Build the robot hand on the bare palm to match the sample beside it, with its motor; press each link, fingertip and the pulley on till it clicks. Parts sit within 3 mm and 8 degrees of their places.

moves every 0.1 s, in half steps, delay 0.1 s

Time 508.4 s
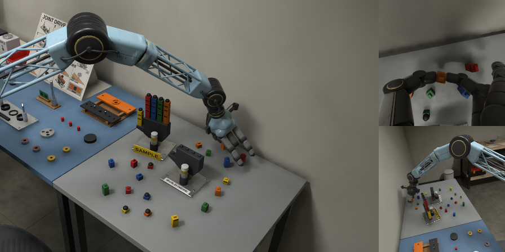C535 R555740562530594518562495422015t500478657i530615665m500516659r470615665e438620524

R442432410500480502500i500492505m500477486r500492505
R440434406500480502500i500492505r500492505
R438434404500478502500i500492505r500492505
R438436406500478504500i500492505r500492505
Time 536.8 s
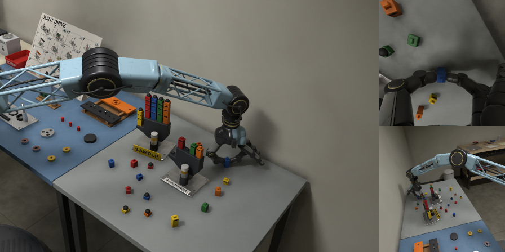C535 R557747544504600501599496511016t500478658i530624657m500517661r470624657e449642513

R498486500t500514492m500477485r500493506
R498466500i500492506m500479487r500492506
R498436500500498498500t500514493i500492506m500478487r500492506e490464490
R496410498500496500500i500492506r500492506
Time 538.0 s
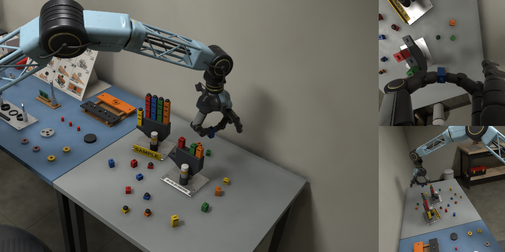C535 R534706535505600502585494552011t500480657i530600675m500515659r470598675e430603497

R418482468500454502500e448446450
R432504472500460502500
R456536480500474504500
R476558490500486504500
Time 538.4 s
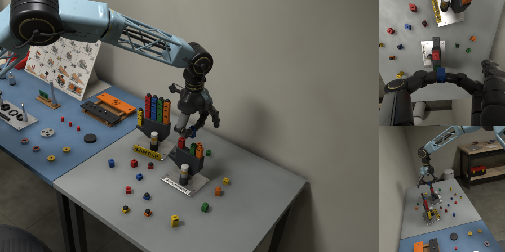C535 R518703528504600503564495576011t500480657i530600675m500515659r470594676e418590486

R490554498
R498532500
R498514500
R500508500
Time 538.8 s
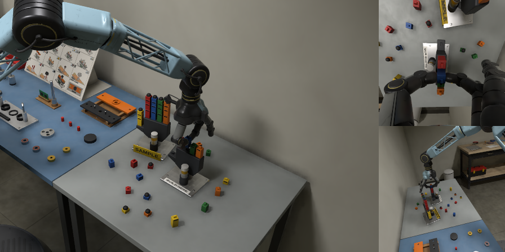C535 R516712528502600503562496579011t500480657i530600675m500515659r470594676e420592485

hold
R500500500
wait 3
R500502500
R502504500500502498500
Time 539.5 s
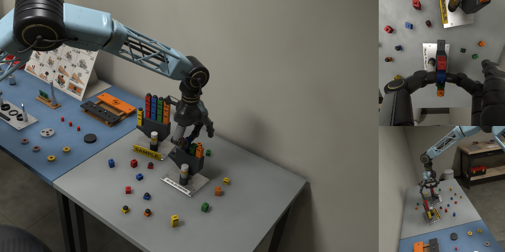C535 R516713528502600503562496579011t500480657i530600675m500515659r470594676e420593485

R502506500
R500508500
R500510500
R500512500
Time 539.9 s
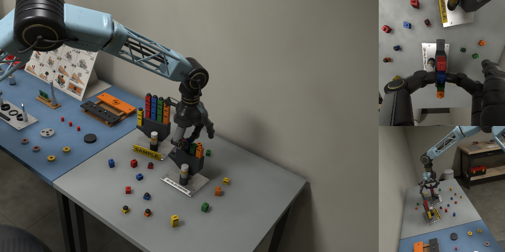C535 R517715528503600503562495578011t500480657i530600675m500515659r470594676e420593485

R500512500
R500512500
R500512500
R500518500
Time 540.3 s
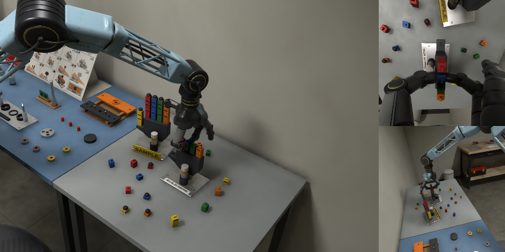C535 R517716528503600503562495578012t500480656i530600675m500515659r470594676e421593485

R500522500
R502500500
R500498500
R500500500
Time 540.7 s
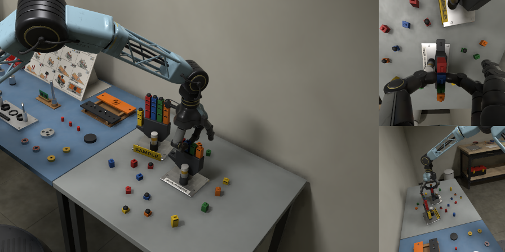C535 R517716528503600503562496578011t500480656i530600675m500515659r470594676e421594485

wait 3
R500498500
R500494500
hold
hold
R500494500t500510495m500482490
Rt500504498m500493497
Rt500499500m500499500
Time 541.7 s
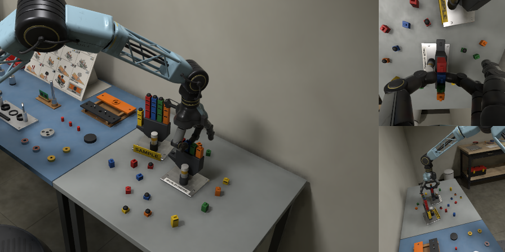C535 R517716528503600503562496578012t500480657i530600675m500515660r470594676e421593485

Rm500500499
Rt500499499m500500499
Rm500500499
Rt500498499i500503498m500503499r500504498
Rt500493500i500510494m500508499r500512494
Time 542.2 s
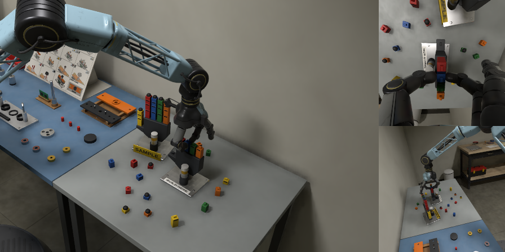C535 R517716528503600503562495578016t500478657i530600675m500517660r470594676e421593485

Rt500492501i500515491m500509499r500516491
Rt500496501i500518487m500506501r500521488
R500496500t500500501i500512491m500502501r500514491
R498482498i500505496r500511492
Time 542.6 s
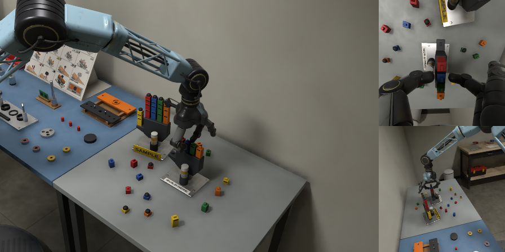C535 R517715528503600503562495578030t500471658i530615666m500525659r470610668e421593485

R498466494500496500500r500508494
R494458470500484500500t500501500i500505496
R490460442500470500500i500505496
R486470412500456500500i500505495r500501499
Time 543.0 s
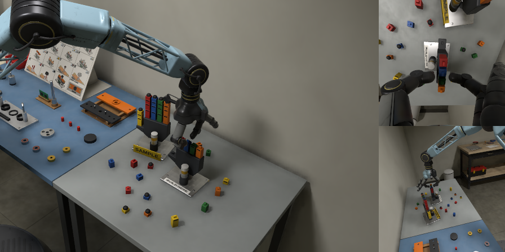C535 R516710525503600503558495581029t500473658i530619662m500525660r470623658e418590483

R482486396500446502500i500504496
R482500390500442502500i500504496e478508416
R484504388500442500500i500503497r500501499
R482508388500442500500
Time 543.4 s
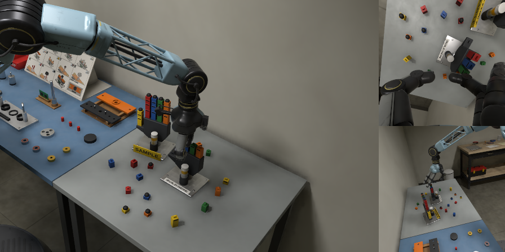C535 R513706505502600504524496597029t500473658i530620661m500525660r470624657e412589469

R480514392500442502500
R482528394500444502500i500503497
R484548400500448500500i500503497
R488578426500460500500i500503497
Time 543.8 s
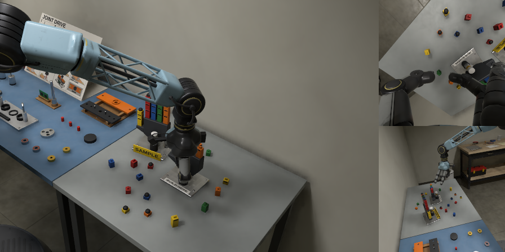C535 R509709481499600505481495598029t500473658i530619662m500525660r470625657e408593452

R492602454498476500500i500503497e520554456
R498606480498488500500
R498594492
R498568500
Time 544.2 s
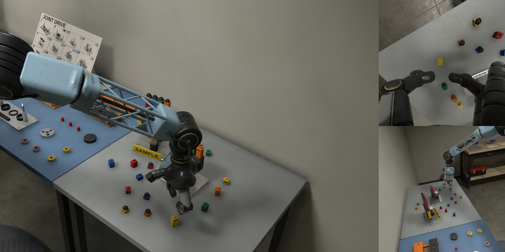C535 R507728470498600505461495592029t500473658i530616664m500525660r470625657e411604442

R500542502
R498518500
Ri500506495
hold
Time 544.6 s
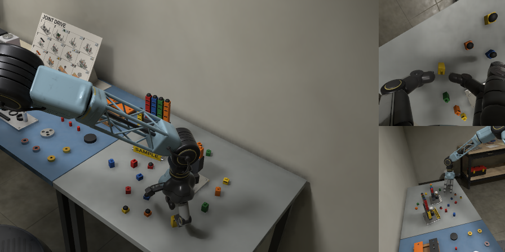C535 R507739470498600504461495592029t500473658i530616665m500525660r470625657e414608442

hold
Ri500505496
R500500500i500505496
Ri500505496
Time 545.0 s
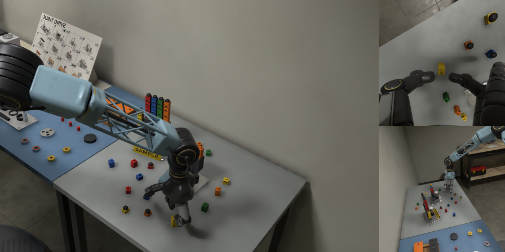C535 R507739470498600504461495592029t500473658i530619662m500525660r470625657e414608442

Ri500504496
R500502500
R500508502
R500516502
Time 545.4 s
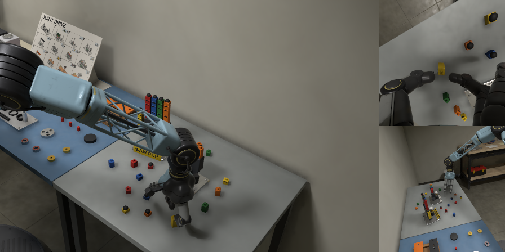C535 R507739470498600504461495592029t500473658i530623658m500525660r470625657e414608442

R500526500
R500532498
R500528500
R500520500t500502500m500498500
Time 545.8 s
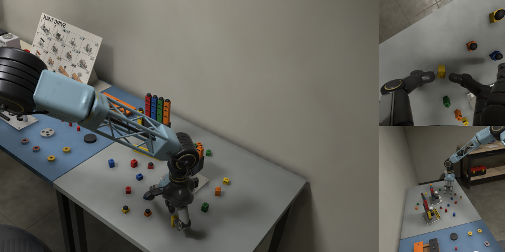C535 R507744470498600504461495592029t500473658i530624657m500525660r470625657e416611442

R500510500t500505500m500495500
R500504500m500495500
Rt500504500m500495500
Rt500503500m500495500
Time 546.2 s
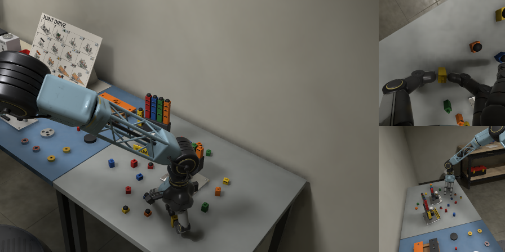C535 R507747469498600504461495592022t500476658i530624657m500521660r470625657e417612441

Rt500503500m500495500
Rt500503500m500495500
Rt500501499m500496498r500499501
Rt500506495i500495505m500487492r500494505
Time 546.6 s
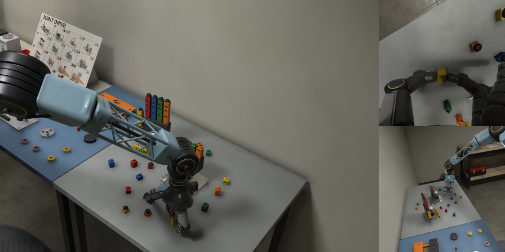C535 R507747470498600504461495592015t500479659i530624657m500517661r470625657e417612442

R500498502t500512492i500493506m500479487r500493506
R496488506t500514492i500493506m500478486r500493506
R488474516t500514493i500492506m500478487r500492506
R470458540i500492506r500492506
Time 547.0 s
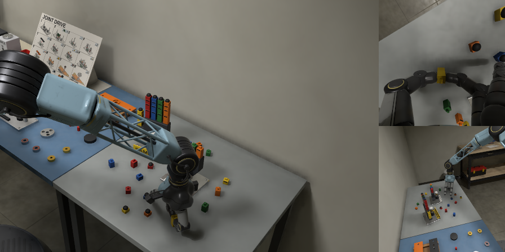C535 R507746470498600504461495592012t500480657i530619662m500515659r470619662e417612442

R454450566i500492506r500492506e472444524
R446446584500504500500i500492505r500492505e470438534
R448444594500510500500i500492505r500492505e472438544
R456444600500518502500i500493504r500492505
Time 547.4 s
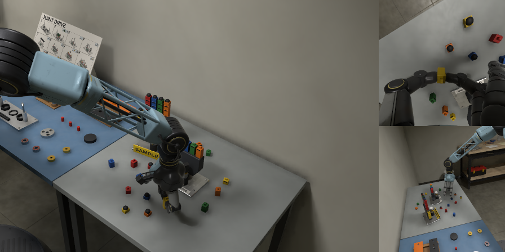C535 R498736482499600504462496592012t500480657i530610669m500515659r470610669e411600447

R468444602500526502500i500492504r500492504
R486444602502536502500
R500446600502548502500i500494503r500496502
R516452594502556502500i500494503r500496502
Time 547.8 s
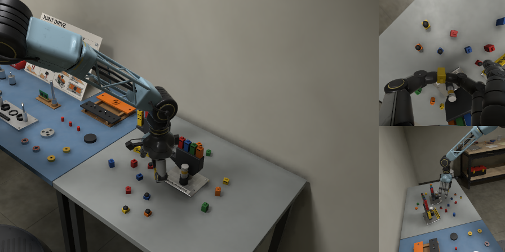C535 R491724504500600504480496598012t500480657i530600674m500515659r470599674e407588461

R528456588500558500500
R536464584500560500500
R540470580500562500500
R540490572502560502500e528510558
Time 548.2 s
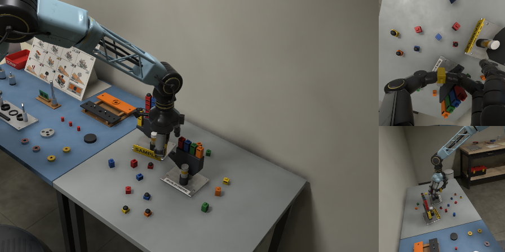C535 R496715523501600504523496597011t500480657i530595676m500515659r470596676e409583477

R536508562502552500500e532518550
R524540540500536500500e534524536
R514558524500520498500e532528524
R506554508500508498500e524522510
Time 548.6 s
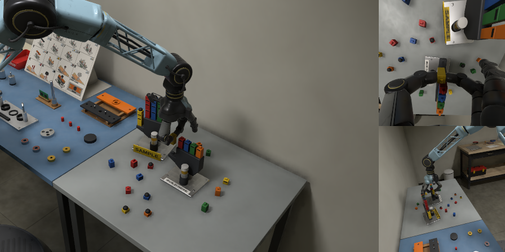C535 R504717536502600503558496582011t500480657i530595677m500515659r470596676e415587488

R500534502e512514502
R498516500
R500508498
R500502498
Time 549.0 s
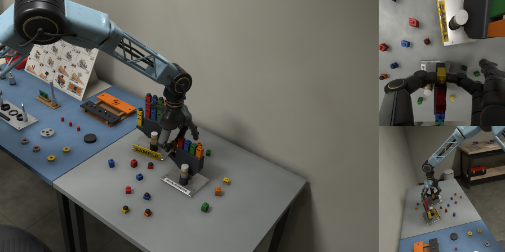C535 R504725537502600503561496579011t500480657i530595677m500515659r470596676e419591490

hold
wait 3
R500500500
R500502500
R500506500500502498500
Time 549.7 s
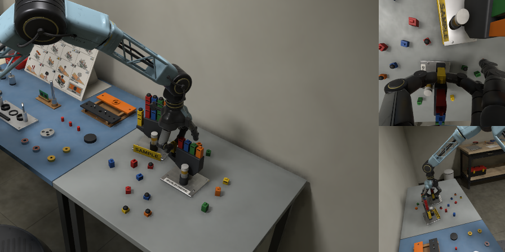C535 R504725537503600503560496580011t500480657i530595677m500515659r470596676e419591490

R500510500
R500510500
R500512500
R500512500
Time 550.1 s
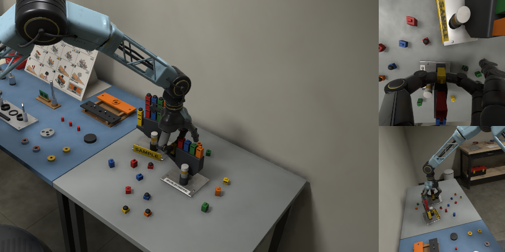C535 R504727537504600503561495579011t500480657i530595677m500515659r470596676e420591490

R500512500
R500512500
R500516500
R500520500
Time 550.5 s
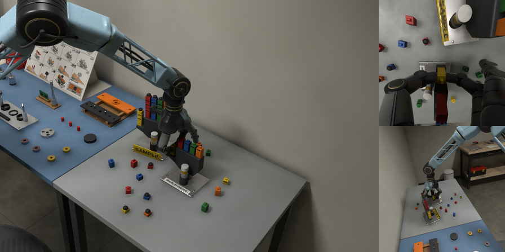C535 R504729537504600503561495579012t500481656i530595677m500515659r470596676e420592490

R502500500
R500498500
hold
hold
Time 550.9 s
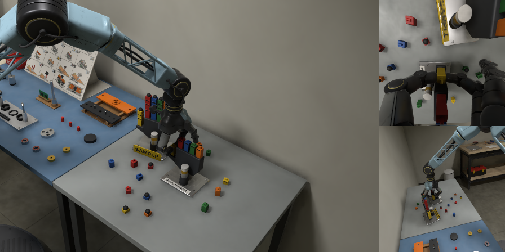C535 R504729537504600503561495579011t500480657i530595677m500515659r470596676e420592490

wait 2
R500498500
R500496500
R500494500
hold
R500496500
hold
Rt500511494m500482490r500499500
Rt500504498m500493497
R500494500t500499500m500499500r500501500
Rm500500499r500501500
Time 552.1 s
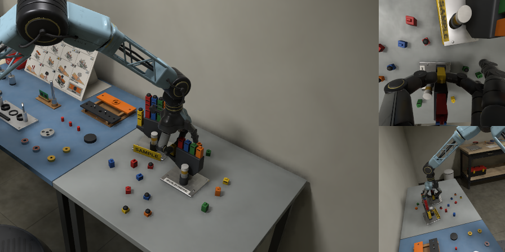C535 R504728537504600503561495579013t500480657i530595677m500516660r470595676e420591490

Rt500499499m500500499
Rm500500499
Rt500498499m500502499
Rt500494499i500510495m500508499r500509495
Rt500492501i500517491m500509500r500517490
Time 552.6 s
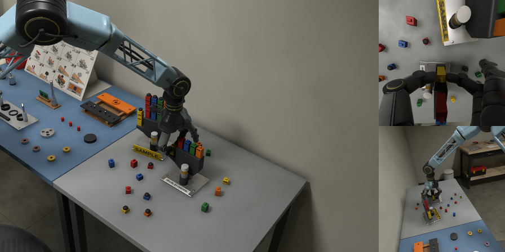C535 R504728537504600503561495579017t500478657i530595677m500518660r470596676e420591490

Rt500496501i500521487m500506501r500517490
R500498500t500499501i500519487r500516489
R500484500i500513490r500513490
R500466500t500501500i500509493m500499500r500510492
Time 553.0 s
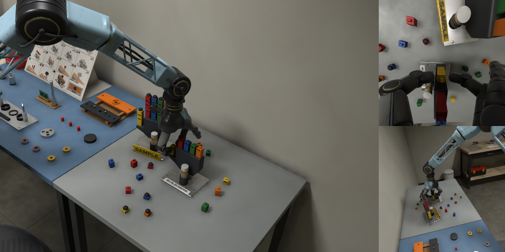C535 R504728537504600503561495579030t500472658i530615665m500525660r470614666e420591490

R500436498r500507494
R506412492500504500500i500504496
R520406478500514500500i500503497
R536422464500526502500
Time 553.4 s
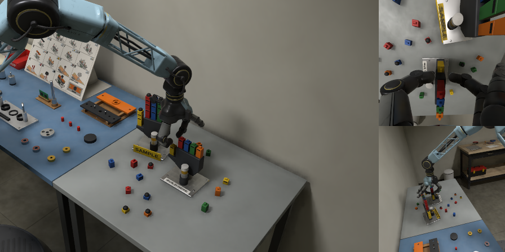C535 R505715536504600503562495579029t500473658i530622659m500525660r470624658e414586490

R554454446500540502500i500504496
R568484432500550502500
R574506426500556502500e538538488
R574520426500556500500
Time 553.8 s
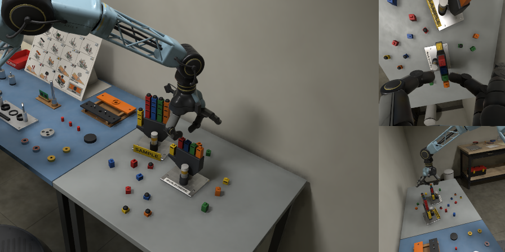C535 R515704526504600502581495559028t500473658i530622660m500524660r470624657e414586490

R572530428500554500500
R572540434500554498500
R572554440500554498500
R568568450500550498500
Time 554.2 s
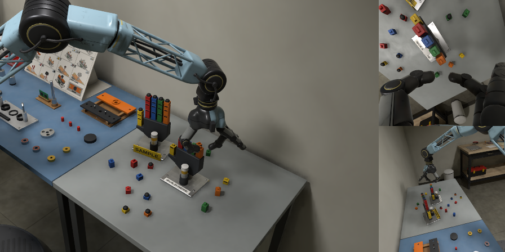C535 R531709511504600501598496521028t500473658i530622660m500524660r470624657e424597488

R556588474500540498500
R542604494498530498500
R524602508498518498500
R512586512
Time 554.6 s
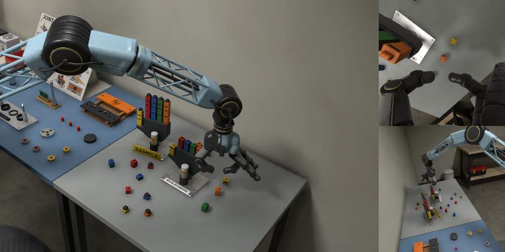C535 R543727504503600500599497490028t500473658i530622660m500524660r470624657e436613490

R504560510500502498500
R500538506
R500518502
hold
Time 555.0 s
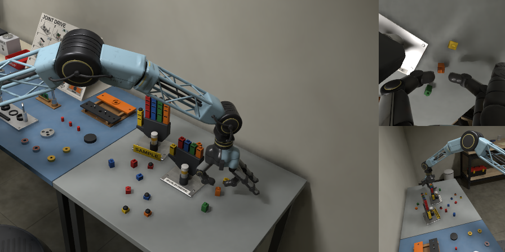C535 R545741506504600500599496486028t500473658i530622660m500524660r470624657e440620492

hold
hold
hold
R498508500500502500500
R498516500500506500500
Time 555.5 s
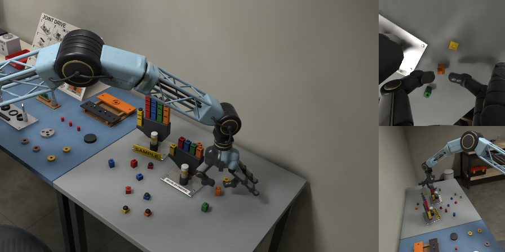C535 R545741506504600500599496487028t500473658i530622660m500524660r470624657e440620492

R500526500
R500532500e506516496
R500528500e504514494
R500520500t500502500i500503497m500498500e504510500
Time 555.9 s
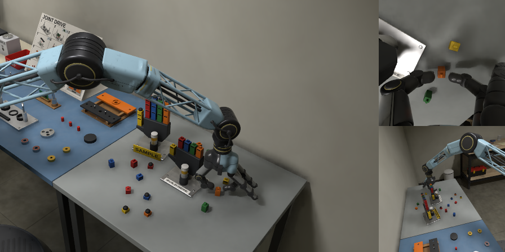C535 R545746506504600499599496484028t500473658i530622660m500524660r470624657e441623493

R500508500t500505500m500495500e502504500
R500504500m500495500e500502498
Rt500504500m500495500e498498498
Rt500503500m500495500
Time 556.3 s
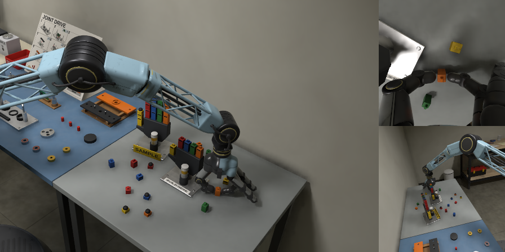C535 R545749506504600499599496484021t500476658i530621660m500521660r470624657e442625492

Rt500503500m500495500
Rt500503500m500495500
Rt500501499i500503497m500496498r500499501
Rt500507495i500500499m500487492r500495505
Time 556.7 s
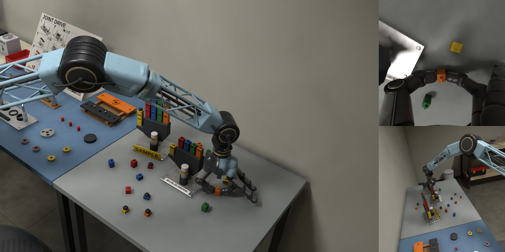C535 R545749506504600500599496484015t500478658i530621660m500517661r470624657e442625492

R498498500t500512492i500497503m500479486r500493506
R498482502t500513492i500494505m500478486r500493506
R498460502500496498500t500514493i500494505m500477487r500492506
R494430506500478498500i500493505r500492506
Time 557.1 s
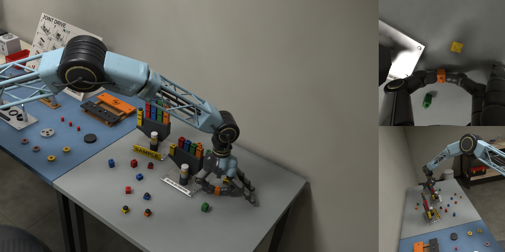C535 R545748506504600499599496484012t500480656i530617664m500515659r470618662e442624492

R488408508500458500500i500494504r500492506
R484400512500442502500i500496503r500492505
R478404516500434502500i500495503r500492505
R478410516500430502500e466456472
